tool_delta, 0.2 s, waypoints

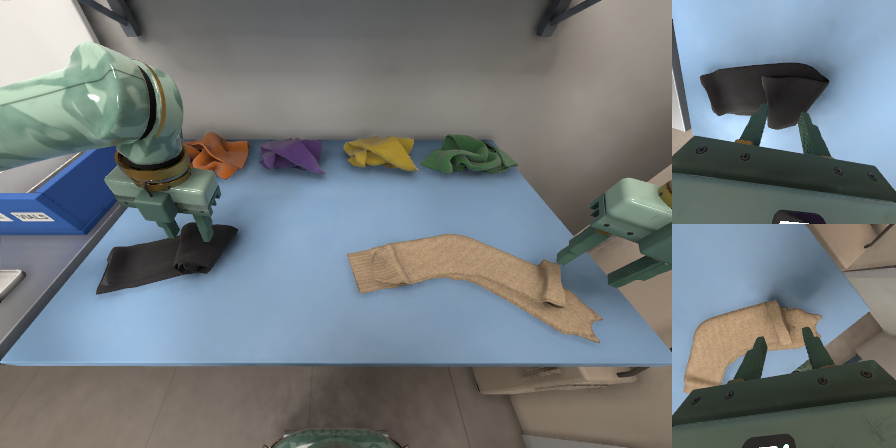R 363 281 158, 0 100 1, 82 1 -58, 50. L -244 296 231, -20 98 0, 98 20 2, 43. Base. Head 0 50. Camera 1166, 0 77 64, 100 0 0

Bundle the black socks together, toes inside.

R500500500 L494476506494499494500 B500500500
